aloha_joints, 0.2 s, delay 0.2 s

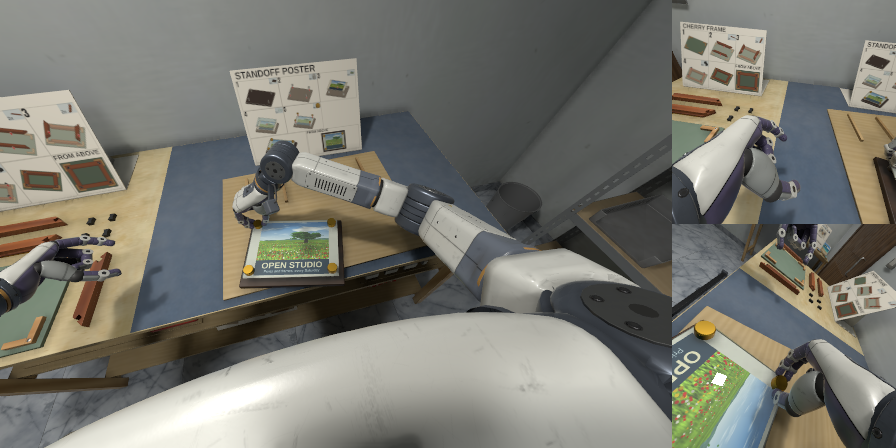R joints 56 11 -64 86 65 -67 -18, 518 102 65, 0 0 -100, 18 98 0, 18, tips 16 30 124, 24 63 125, 6 63 124, -10 40 64, -21 39 57. L joints -47 63 42 124 74 -41 50, 441 394 149, 26 -59 -77, -91 -41 0, 37, tips 12 -10 124, 21 -88 126, 5 -36 72, -9 -34 63, -20 -35 59. Torso joints 705. Base. Head -15 56. Camera 119 -19 585, 54 -14 -83, -26 -97 0
[-0.823, 1.094, 0.734, 2.158, 1.283, -0.713, 0.875, 0.38, 0.012, -0.010, 0.124, 0.021, -0.088, 0.126, 0.005, -0.036, 0.072, -0.009, -0.034, 0.063, -0.020, -0.035, 0.059, 0.971, 0.198, -1.120, 1.493, 1.140, -1.173, -0.318, 0.19, 0.016, 0.030, 0.124, 0.024, 0.063, 0.125, 0.006, 0.063, 0.124, -0.010, 0.040, 0.064, -0.021, 0.039, 0.057, 0.705, 0.000, 0.000, 0.000, -0.262, 0.979]

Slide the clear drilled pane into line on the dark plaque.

[-0.823, 1.095, 0.732, 2.153, 1.287, -0.711, 0.871, 0.39, 0.012, -0.010, 0.124, 0.022, -0.088, 0.126, 0.005, -0.036, 0.072, -0.009, -0.034, 0.064, -0.020, -0.035, 0.059, 0.980, 0.175, -1.123, 1.463, 1.148, -1.173, -0.335, 0.02, 0.018, 0.057, 0.114, 0.021, 0.049, 0.120, 0.006, 0.053, 0.120, -0.010, 0.040, 0.060, -0.021, 0.039, 0.054, 0.705, 0.000, 0.000, 0.000, -0.263, 0.979]
